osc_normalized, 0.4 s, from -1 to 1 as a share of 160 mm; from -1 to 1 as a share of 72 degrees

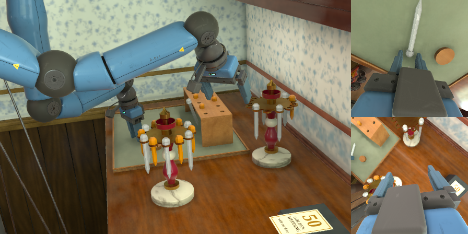R 615 254 301, 8 54 -84, 99 -14 0, 94. L 183 522 30, 7 10 -99, 83 -56 0, 36. Base. Camera 897 -709 637, -38 85 -36, 92 38 -8

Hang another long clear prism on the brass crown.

[0.000, 0.000, 0.000, 0.000, 0.000, 0.000, -1.00, -0.002, 0.005, -0.026, 0.000, 0.000, 0.000, 0.24, 0.000, 0.000, 0.000]
